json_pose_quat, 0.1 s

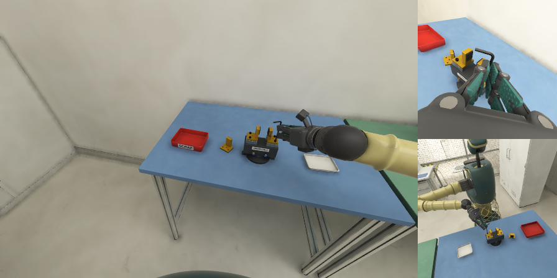R 669 -217 176, 83 29 -48, 34 -94 1, 5. Base. Camera 136 8 550, 78 8 -63, 10 -99 0
{"arm": {"position": [0.669, -0.217, 0.176], "rotation": [0.084, -0.849, -0.148, -0.501], "gripper": 0.005}, "base": [0.000, 0.000, 0.000]}

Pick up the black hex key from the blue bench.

{"arm": {"position": [0.670, -0.218, 0.171], "rotation": [0.097, -0.845, -0.170, -0.498], "gripper": 0.004}}
